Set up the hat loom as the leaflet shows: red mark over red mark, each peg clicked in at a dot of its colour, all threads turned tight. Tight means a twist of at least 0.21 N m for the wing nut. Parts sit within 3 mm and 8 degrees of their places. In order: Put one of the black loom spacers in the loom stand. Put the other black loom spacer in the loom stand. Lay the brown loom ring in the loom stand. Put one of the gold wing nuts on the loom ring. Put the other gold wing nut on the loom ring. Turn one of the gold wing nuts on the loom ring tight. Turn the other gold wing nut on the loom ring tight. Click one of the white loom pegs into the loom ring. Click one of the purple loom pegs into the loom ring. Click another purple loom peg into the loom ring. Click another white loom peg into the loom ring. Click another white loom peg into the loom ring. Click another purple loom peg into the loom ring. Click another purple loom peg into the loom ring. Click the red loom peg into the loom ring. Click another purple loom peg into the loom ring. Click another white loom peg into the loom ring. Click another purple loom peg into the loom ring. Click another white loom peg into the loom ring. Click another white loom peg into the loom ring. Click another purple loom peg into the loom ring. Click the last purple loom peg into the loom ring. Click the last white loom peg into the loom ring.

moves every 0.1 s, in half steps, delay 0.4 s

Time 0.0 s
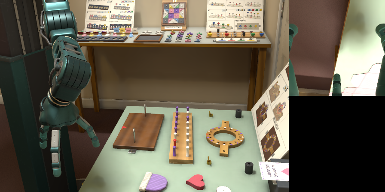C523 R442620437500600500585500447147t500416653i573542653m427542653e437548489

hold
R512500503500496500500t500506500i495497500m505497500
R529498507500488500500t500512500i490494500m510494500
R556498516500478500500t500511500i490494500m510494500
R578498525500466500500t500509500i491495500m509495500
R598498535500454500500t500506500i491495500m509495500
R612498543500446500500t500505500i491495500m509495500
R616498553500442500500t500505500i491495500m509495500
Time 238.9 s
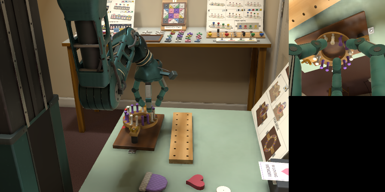C523 R498617503500600501411500455052t500465652i529517653m471517652e469576432

R482446470498498499500
R486458477498498499500
R490472485
R495482490
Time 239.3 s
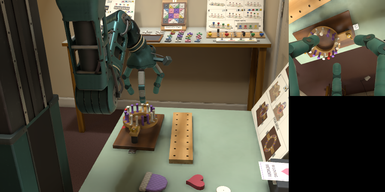C523 R492600494500600501412500452074t500455652i539523652m461523652e468576429

R497492495
hold
R500500500
hold
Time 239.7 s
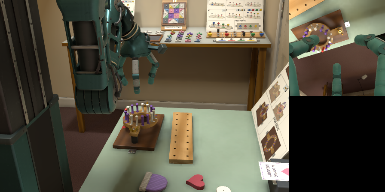C523 R489594490500600501413500451074t500455652i539523652m461523652e468576429

hold
hold
hold
hold
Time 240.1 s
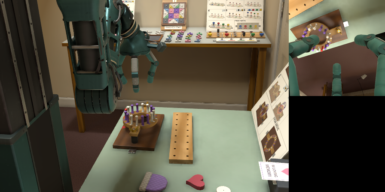C523 R489593489500600500413500451074t500455652i539523652m461523652e468576429

hold
hold
hold
hold
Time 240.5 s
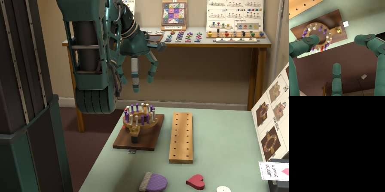C523 R489593489500600500413500451074t500455652i539523652m461523652e468576429

hold
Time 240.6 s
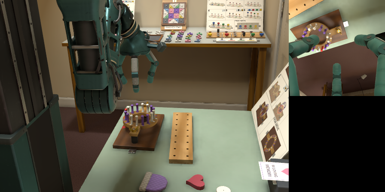C523 R489593489500600500413500451074t500455652i539523652m461523652e468576429

hold
hold
hold
hold
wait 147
done
